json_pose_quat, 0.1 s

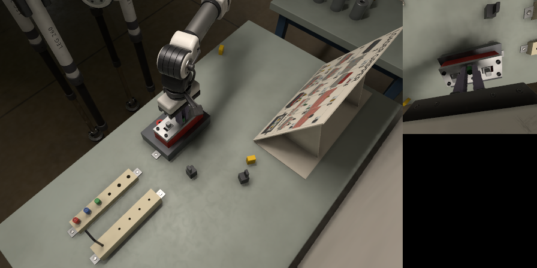R 653 -88 110, 0 -1 -100, -1 -100 1, 12. Base. Camera 1019 -389 823, -35 36 -87, 74 67 -2
{"arm": {"position": [0.653, -0.088, 0.110], "rotation": [0.003, 1.000, -0.003, -0.001], "gripper": 0.012}, "base": [0.000, 0.000, 0.000]}

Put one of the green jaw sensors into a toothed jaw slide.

{"arm": {"rotation": [0.003, 1.000, -0.003, 0.000], "gripper": 0.027}}
